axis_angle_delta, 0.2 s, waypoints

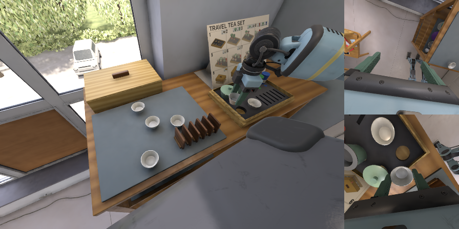R 393 -464 89, 0 0 -100, -84 55 0, 56. L 445 380 293, 0 0 -100, 0 -100 0, 110. Base. Head -30 51. Camera 193 -38 446, 55 -32 -78, -50 -87 0

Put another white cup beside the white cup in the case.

right position: -2.8 -2.3 -0.7; rotation: -0.09 0.97 -0.23 0.2; gripper: 4.6
left position: 0.0 0.0 0.0; rotation: 0.92 -0.26 -0.28 0.1
base: 0.0 0.0 0.0
